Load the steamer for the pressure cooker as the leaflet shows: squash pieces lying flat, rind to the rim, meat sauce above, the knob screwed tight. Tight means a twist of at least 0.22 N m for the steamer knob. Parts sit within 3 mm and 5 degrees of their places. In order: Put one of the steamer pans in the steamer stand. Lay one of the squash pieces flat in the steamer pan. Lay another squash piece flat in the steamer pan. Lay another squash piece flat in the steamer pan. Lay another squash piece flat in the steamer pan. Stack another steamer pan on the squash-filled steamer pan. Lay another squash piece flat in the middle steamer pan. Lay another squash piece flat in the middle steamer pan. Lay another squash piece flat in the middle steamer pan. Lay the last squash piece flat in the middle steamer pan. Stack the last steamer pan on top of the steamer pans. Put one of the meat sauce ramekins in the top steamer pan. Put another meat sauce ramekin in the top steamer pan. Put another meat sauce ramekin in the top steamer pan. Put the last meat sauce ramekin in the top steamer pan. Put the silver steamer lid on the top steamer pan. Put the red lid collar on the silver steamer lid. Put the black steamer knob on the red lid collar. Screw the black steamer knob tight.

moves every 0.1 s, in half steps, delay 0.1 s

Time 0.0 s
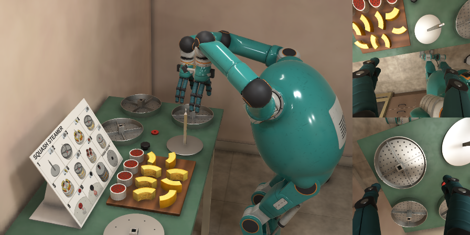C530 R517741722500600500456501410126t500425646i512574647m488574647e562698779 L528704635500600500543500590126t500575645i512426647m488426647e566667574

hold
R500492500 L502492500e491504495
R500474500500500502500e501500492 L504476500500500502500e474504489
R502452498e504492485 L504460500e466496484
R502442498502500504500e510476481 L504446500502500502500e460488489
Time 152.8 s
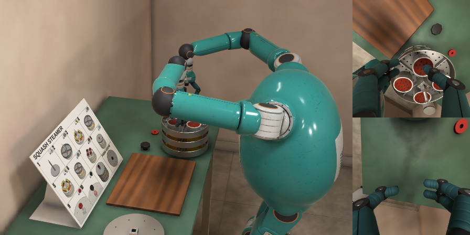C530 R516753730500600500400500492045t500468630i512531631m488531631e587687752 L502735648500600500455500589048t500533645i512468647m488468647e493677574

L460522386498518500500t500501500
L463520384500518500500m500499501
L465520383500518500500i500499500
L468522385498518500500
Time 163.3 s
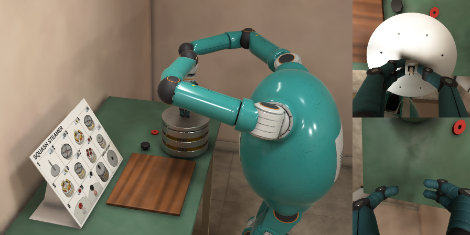C530 R516751729500600500400500492045t500468630i512531631m488531631e587686752 L515735667499600499521501598021t500520645i512481646m488482646e498676595

R447518464 L500488500t500503500i500496500m500496500
R430532454 L498474500t500508500i500491500m500491500
R419542446e417524446 L494460499t500514500i500486500m500486500
R416546442 L485454496
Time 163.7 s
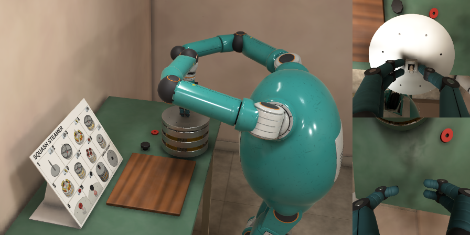C530 R505754723500600500400500492045t500468630i512531631m488531631e576690747 L515732667499600499521501598031t500524645i512476647m488477647e498675595

R420546439 L464468488i500493500
R428546436500500500500 L443490483
R444540436 L420514474498498500500
R462532440 L407528465498490502500
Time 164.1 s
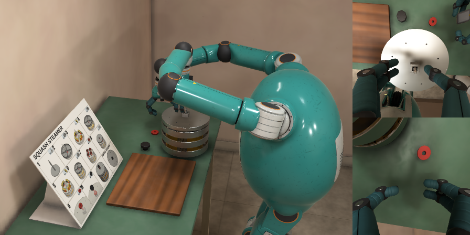C530 R488764710501600499400501492045t500468630i512531631m488531631e558696732 L508726665499600499521501598053t500536645i512466647m488465647e498672592

R481526446 L417530464500468500500
R494518452 L437524465502446500500
R500512468 L454522467502434500500
R500506482 L460520467500432502500
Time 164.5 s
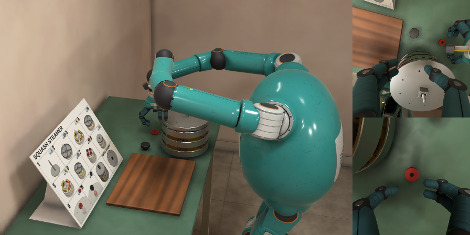C530 R482770698501600500400501492045t500468630i512531631m488531631e552700723 L490732658500600498498502600054t500536645i512465647m488465647e495676584

R499504490 L464520466500432502500
L465518464502432500500t500500501
L469518460502432500500
L471518459500434500500
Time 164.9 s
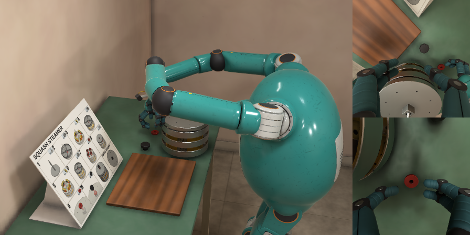C530 R482771695500600500400500492045t500468630i512531631m488531631e551701722 L482736651500600499449501586054t500536645i512465647m488465647e494677577

L471520459500434500500
L471524461502436500500
L473532463502446500500
L475540465500458500500
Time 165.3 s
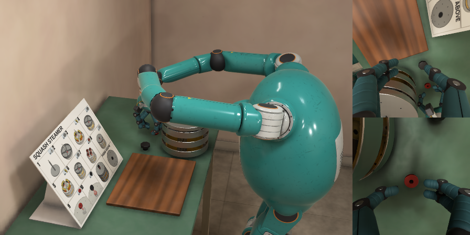C530 R482771695500600500400500492045t500468630i512531631m488531631e551701722 L476741642501600500414501552054t500536646i512465647m488465647e493679569

L485548478500476500500
L493548491e499516494
L500538498
L500522500
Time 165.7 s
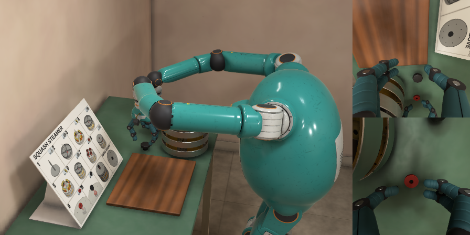C530 R482771695500600500400500492045t500468630i512531631m488531631e551701722 L472750637501600500406501533054t500536646i512465647m488465647e493683566

L500510500
hold
hold
R500508496
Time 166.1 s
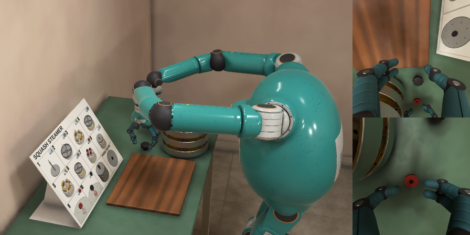C530 R482771695500600500400500492045t500468630i512531631m488531631e551701722 L472753637501600500406501533054t500536646i512465647m488465647e493684566

R499518494
R500526496
R500528500
R500522502
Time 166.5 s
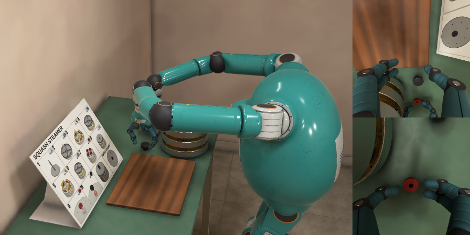C530 R482775695500600500400500492045t500468630i512531631m488531631e551703721 L472753637501600500406501533054t500536646i512465647m488465647e493684566

R500514500e500500498
hold
hold
hold
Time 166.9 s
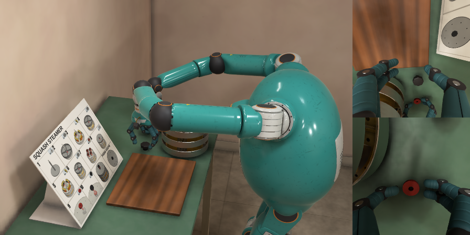C530 R482778695500600500400500492045t500468630i512531631m488531631e550704720 L472753637501600500406501533054t500536646i512465647m488465647e493684566

Rt500506500i500496500m500496500 L502502500
Ri500495500m500495500
Rt500506500i500495500m500495500
Ri500495500m500495500
Rt500502500i500495500m500495500
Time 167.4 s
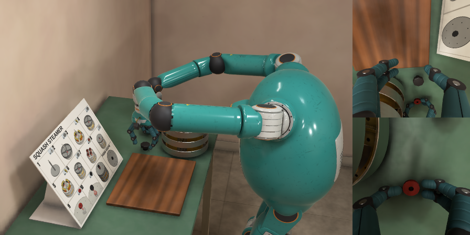C530 R482778695500600500400500492034t500474630i512526631m488526630e550704720 L472753637501600500406501533054t500536646i512465647m488465647e493684566

Rt500502500i500495500m500495500
Rt500502500i500495500m500495500
Rt500503499i500495500m500495500
Rt500503499i500495500m500495500
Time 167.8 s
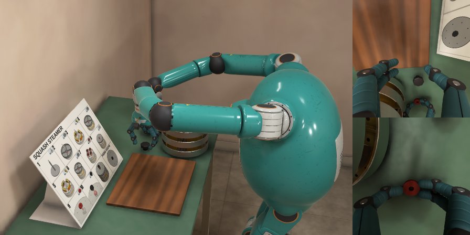C530 R482778695500600500400500492026t500477630i512520631m488520630e550704720 L472753637501600500406501533054t500536646i512465647m488465647e493684566

Rt500499500i500495500m500500499
Rt500500499i500499499m500499499
R500502500t500503498i500498498m500498498
Rt500505498i500498498m500497499
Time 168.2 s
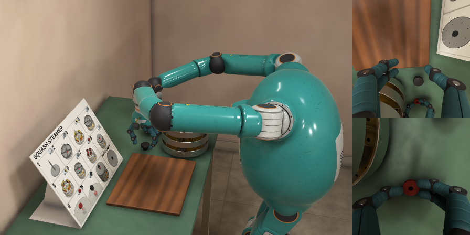C530 R482778695500600500400500492025t500476629i512518631m488519630e550704720 L472753637501600500406501533054t500536646i512465647m488465647e493684566

R500502500t500504499i500498499
hold
R500504500i500497499
Rt500505498m500496498
Ri500496498
R500502500t500506498m500495498
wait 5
R500490500
R500472500
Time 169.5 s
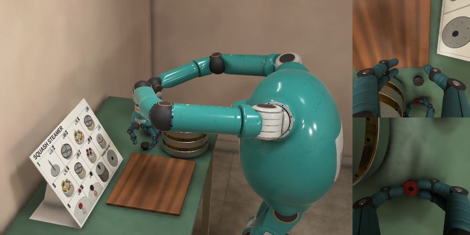C530 R482778695500600500400500492025t500477629i512518631m488519630e550704720 L472753637501600500406501533054t500536646i512465647m488465647e493684566

R500444502
R500420500
R502398500 L500500500
R506388497
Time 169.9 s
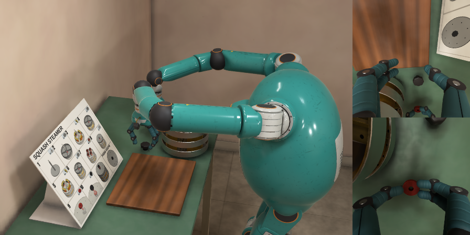C530 R482767695500600500400500492025t500477630i512518631m488519630e551698722 L472753637501600500406501533054t500536646i512465647m488465647e493684566

R511392493e505438509
R518402486500502500500
R532418478
R547432470
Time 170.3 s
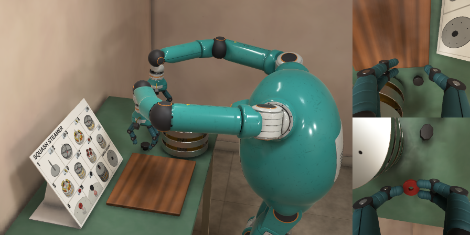C530 R484744693499600500400499493024t500477630i512518631m488519630e552686725 L472753637501600500406501533054t500536646i512465647m488465647e493684566

R565446456
R580454446
R584468445500502498500e518474518
R576478448
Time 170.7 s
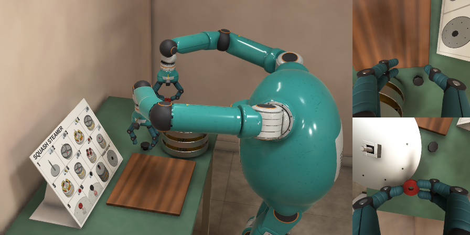C530 R497731684499600500400499493024t500477630i512518631m488519630e557679729 L472753637501600500406501534054t500536646i512465647m488465647e493684566

R563484456
R550488466
R533494478
R519496488
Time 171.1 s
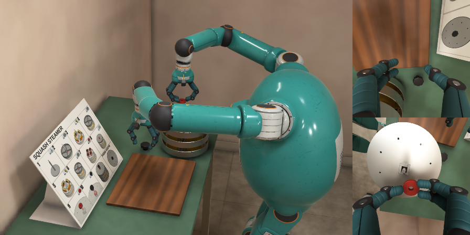C530 R511727674499600500400499494024t500477630i512518631m488519630e559676731 L472753637501600500406501533054t500536646i512465647m488465647e492684566

R507498493
R502498498
hold
R500500500
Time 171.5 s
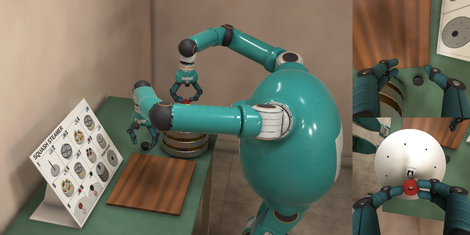C530 R514726672500600500400500494024t500477630i512518631m488519630e559675731 L472753637501600500406501533054t500536646i512465647m488465647e492684566

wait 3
R500502498
R501504494
R501504490
R501506490
R501506490
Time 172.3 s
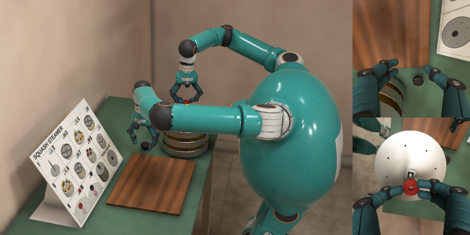C530 R514727671500600500400500494024t500477630i512518631m488519630e558676731 L472753637501600500406501533054t500536646i512465647m488465647e492684566

R503506490
R503506490
R501508492
R501508494
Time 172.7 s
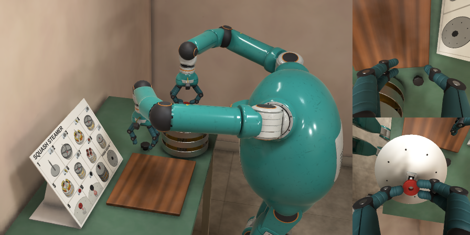C530 R514728669500600500400500494024t500477630i512518631m488519630e557676730 L472753637501600500406501533054t500536646i512465647m488465647e492684566

R500508496
R500510498
R500512500
R500512500
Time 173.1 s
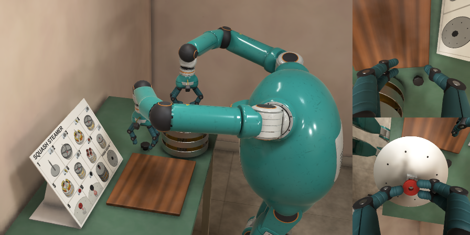C530 R514730668500600500400500494024t500477630i512518631m488519630e557677729 L472753637501600500406501533054t500536646i512465647m488465647e492684566

R500512500
R500510500
R500510500
R500512500
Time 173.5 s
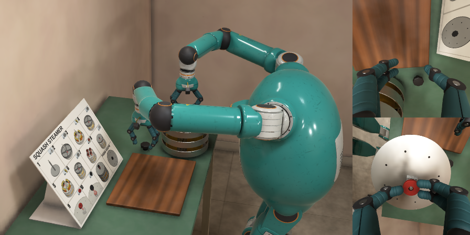C530 R514732668500600500400500494024t500477630i512518631m488519630e557679729 L472753637501600500406501533054t500536646i512465647m488465647e492684566

R500512500
R500510500
R500510500
R500508500
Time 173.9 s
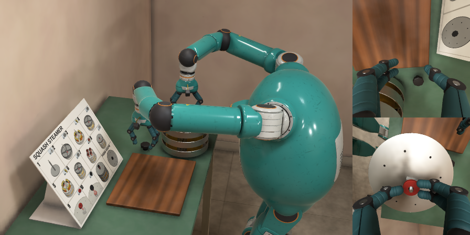C530 R514735668500600500400500494024t500477630i512518631m488519630e556680729 L472753637501600500406501533054t500536646i512465647m488465647e492684566

hold
R500500500
hold
hold
hold
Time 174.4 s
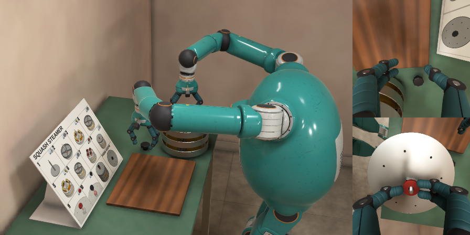C530 R514735668500600500400500494025t500477630i512518631m488519630e556680729 L472753637501600500406501533054t500536646i512465647m488465647e492685566

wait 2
Rt500503499i500498499m500497499 L500490500
R500498500t500501500i500499500m500499500 L500484502
Rt500499500i500501500m500501500 L500488514
R500496500t500497500i500503500m500503500 L498500531
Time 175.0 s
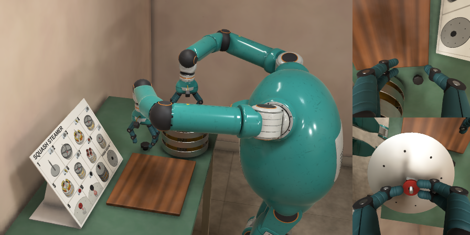C530 R514735668500600500400500494025t500477630i512518631m488519630e556680729 L472752637501600500406501533054t500536646i512465647m488465647e493684566

R500490502t500495500i500505500m500505500 L498516549
R500482502t500490501i500513500m500511500 L498532563500500502500
R500468500t500491501i500513501m500511501 L498542567
R498454500t500494501m500508502 L498542565
